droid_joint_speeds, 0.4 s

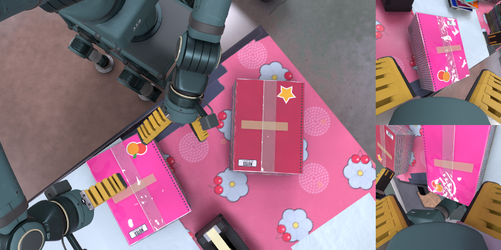R joints 40 11 -13 98 24 71 -43, 391 -494 1092, 30 50 -81, -26 -78 -57, 87. L joints -32 48 21 102 -20 2 20, 438 -326 1075, 19 -77 -61, -69 -55 47, 87. Torso joints 112. Camera 497 -355 1859, -6 9 -99, 84 55 0

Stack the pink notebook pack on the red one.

[0.17, 0.23, -0.02, -0.05, 0.33, 0.04, -0.19, 0.00, 0.22, 0.45, 0.30, -0.15, -0.34, -0.38, -0.30, 0.00, 0.000]
